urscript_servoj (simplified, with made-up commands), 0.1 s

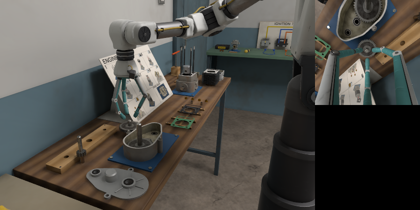R joints 56 36 -76 105 61 -89 54, 537 -127 87, 1 0 -100, 98 19 1, 35, tips 0 -24 199, 20 12 200, -21 12 199. Torso joints 470. Base. Camera 151 615 451, 32 -87 -37, -94 -34 -1
servoj([0.9716, 0.6363, -1.3338, 1.8243, 1.0664, -1.5539, 0.9466])
rq_move(204)
set_thumb([0.000, -0.024, 0.199])
set_index([0.020, 0.012, 0.200])
set_middle([-0.021, 0.012, 0.199])
set_torso([0.470])
set_base([0.000, 0.000, 0.0000])

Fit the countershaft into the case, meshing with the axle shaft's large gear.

servoj([0.9502, 0.6214, -1.3477, 1.7874, 1.0481, -1.5312, 0.9336])
rq_move(217)
set_thumb([0.000, -0.019, 0.199])
set_index([0.015, 0.008, 0.200])
set_middle([-0.016, 0.009, 0.199])
set_base([0.000, 0.000, 0.0004])
